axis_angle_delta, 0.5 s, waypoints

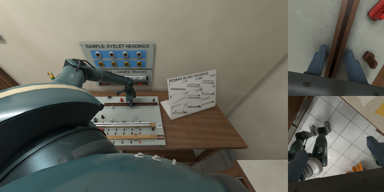R 267 -329 492, 0 0 -100, 0 -100 0, 110. L 434 476 35, 0 0 -100, 75 66 0, 36. Base. Head 40 43. Camera 93 53 616, 56 47 -68, 64 -77 0

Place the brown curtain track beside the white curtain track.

left position: 0.0 0.0 -0.1; rotation: 0.05 -1.00 -0.01 0.1; gripper: 1.7
base: 0.0 0.0 0.0
head: -0.1 0.0
